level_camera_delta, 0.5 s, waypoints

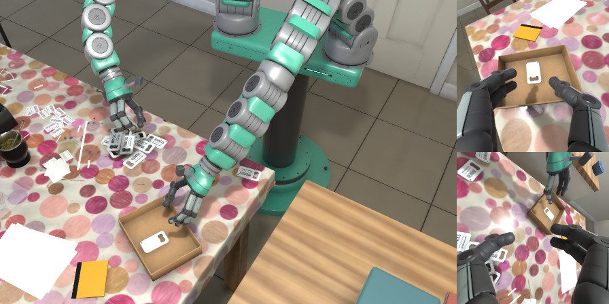R -254 934 890, 41 67 -61, -23 -57 -79, 52, tips 0 -36 132, 12 34 133, -12 34 133. L -145 1019 674, -63 65 -42, -42 17 89, 52, tips 0 35 146, 12 -34 146, -12 -35 147. Camera 1879, 0 76 65, 100 0 0

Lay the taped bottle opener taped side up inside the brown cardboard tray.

R500500500500500500501t500500500i500501500m500500500 L565441543500500500499t500500500i500500500m500500500
